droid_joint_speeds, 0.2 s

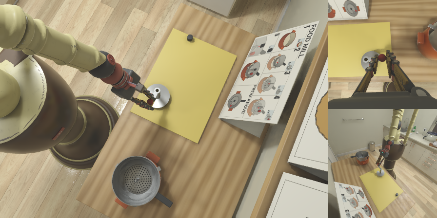R joints -48 -20 88 87 -93 17 -54, 412 308 1019, 50 12 -86, 20 -98 -2, 24. Torso joints 423. Camera 597 149 1988, -12 17 -98, 80 60 0

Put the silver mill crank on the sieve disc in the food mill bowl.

[-0.06, 0.06, -0.51, 0.40, 0.26, 0.10, -0.25, 0.99, 0.000]
